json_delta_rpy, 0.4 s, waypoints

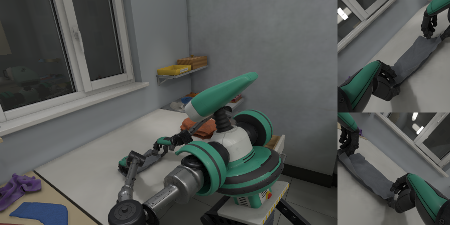R 527 59 811, 41 11 -91, 87 24 42, 21, tips 15 28 124, 21 64 125, 4 65 125, -12 65 121, -28 66 109. L 503 265 809, 24 -4 -97, -95 20 -25, 23, tips 15 -27 124, 21 -65 125, 4 -64 125, -13 -65 122, -28 -67 110. Base. Camera -306 691 1442, 70 -62 -35, -69 -72 -9

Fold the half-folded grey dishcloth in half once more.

{"right": {"position": {"x": -24.3, "y": -5.5, "z": 38.0}, "rotation": {"roll": -1.5, "pitch": 5.8, "yaw": 5.1}, "thumb": {"thumb_x": -0.1, "thumb_y": 0.4, "thumb_z": 0.0}, "index": {"index_x": 0.2, "index_y": 0.8, "index_z": 0.7}, "middle": {"middle_x": 0.0, "middle_y": -0.3, "middle_z": -0.1}, "ring": {"ring_x": 0.0, "ring_y": 0.2, "ring_z": 0.0}, "little": {"little_x": 0.0, "little_y": 0.3, "little_z": 0.0}}, "left": {"position": {"x": -16.9, "y": 2.1, "z": 42.2}, "rotation": {"roll": 1.4, "pitch": 7.1, "yaw": -18.1}, "grip": 0.21, "thumb": {"thumb_x": 0.0, "thumb_y": -1.7, "thumb_z": 0.1}, "index": {"index_x": -0.1, "index_y": 0.8, "index_z": 0.0}, "middle": {"middle_x": -0.1, "middle_y": 0.3, "middle_z": -0.1}, "ring": {"ring_x": 0.0, "ring_y": -0.3, "ring_z": 0.0}, "little": {"little_x": 0.1, "little_y": 0.4, "little_z": 0.0}}, "base": {"forward": -0.1, "left": 0.0, "turn_left": 0.0}}
